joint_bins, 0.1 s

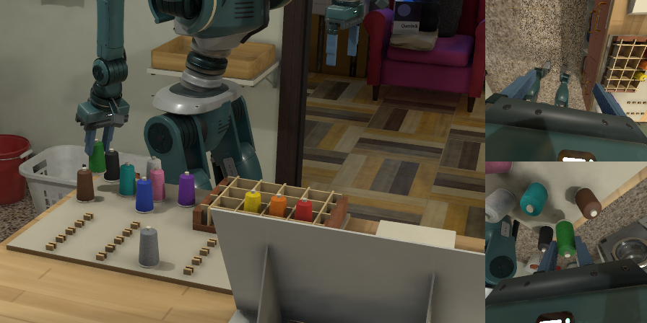R joints -7 128 -87 131 -76 13 6, -13 -470 118, -30 9 -95, -31 -95 0, 33. L joints 104 2 -89 84 -76 92 -97, 410 -76 323, 0 0 -100, 0 -100 0, 110. Torso joints 466. Base. Camera 1154 -1819 772, -47 81 -36, 86 51 3

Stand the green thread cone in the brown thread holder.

138 141 136 132 142 146 120 0 128 128 128 128 128 128 128 255 128 128 128 128
